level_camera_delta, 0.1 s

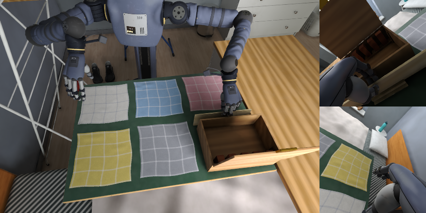R -295 558 491, 0 100 0, -10 0 -100, 96, tips 15 -12 123, 21 106 124, 4 106 125, -13 107 122, -28 104 102. L 306 716 478, 2 99 -17, -11 17 98, 5, tips 16 -39 123, 23 -59 124, 6 -58 124, -10 -40 64, -21 -39 58. Base. Camera 799, 0 82 58, 100 0 0

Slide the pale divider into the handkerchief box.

R500500500500500500500t500500500 L500500500500500500499t499506502i501498501m500497501r500500502l500500502
